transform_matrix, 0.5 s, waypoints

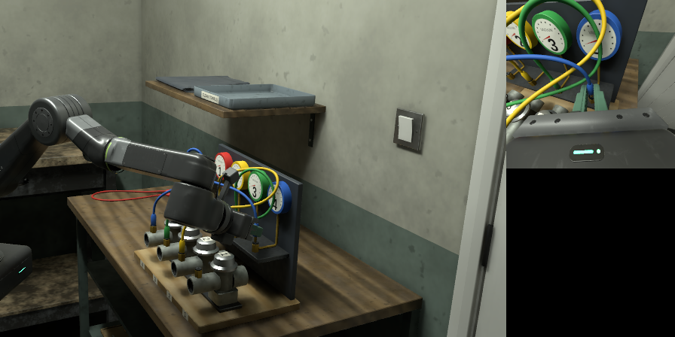R 817 -136 180, 46 76 -45, 86 -52 0, 11. Base. Camera 954 -1321 648, -12 96 -27, 99 13 5
matrix: 0.234 0.855 0.462 0.817 0.385 -0.518 0.763 -0.136 0.893 -0.001 -0.451 0.180; gripper: 0.011
base: 0.000 0.000 0.000

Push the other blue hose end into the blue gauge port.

matrix: 0.235 0.855 0.463 0.818 0.385 -0.519 0.763 -0.136 0.893 -0.002 -0.451 0.169; gripper: 0.000
